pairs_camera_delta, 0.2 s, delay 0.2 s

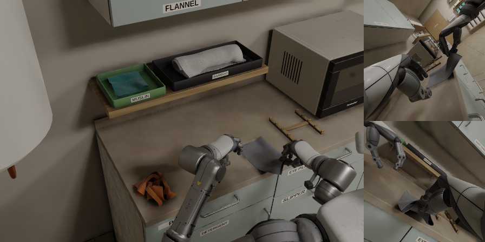R 367 136 1325, -26 33 91, -37 -90 22, 0, tips 17 40 136, 25 55 136, 8 57 137, -11 52 132. L 178 126 1310, 32 41 85, -62 77 -14, 35, tips 14 -25 134, 25 -76 135, 7 -76 135, -11 -77 131. Base. Camera 996, -1 -80 -61

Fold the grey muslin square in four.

R: position x=+4 y=-16 z=-23 rotation rx=-12.8 ry=+4.4 rz=-5.0 thumb thumb_x=+3 thumb_y=+24 thumb_z=-8 index index_x=-3 index_y=-12 index_z=-5 middle middle_x=-1 middle_y=-9 middle_z=-5 | L: position x=+0 y=+0 z=+0 grip=-1 thumb thumb_x=+0 thumb_y=+0 thumb_z=+0 index index_x=+0 index_y=+0 index_z=+0 middle middle_x=+0 middle_y=+0 middle_z=+0 ring ring_x=+0 ring_y=+1 ring_z=+0 | base forward=+0 left=+0 turn_left=+0.0
